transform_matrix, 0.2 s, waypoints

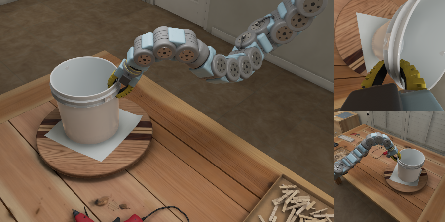R 238 -680 232, -17 -46 -87, -30 -82 49, 6. Base. Camera 1182 -626 979, -74 11 -66, 11 99 4
matrix: 0.940 -0.296 -0.172 0.238 -0.342 -0.817 -0.463 -0.680 -0.003 0.494 -0.869 0.232; gripper: 0.006
base: 0.000 0.000 0.000

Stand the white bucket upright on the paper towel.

matrix: 0.939 -0.296 -0.174 0.237 -0.344 -0.815 -0.467 -0.681 -0.003 0.498 -0.867 0.231; gripper: 0.000
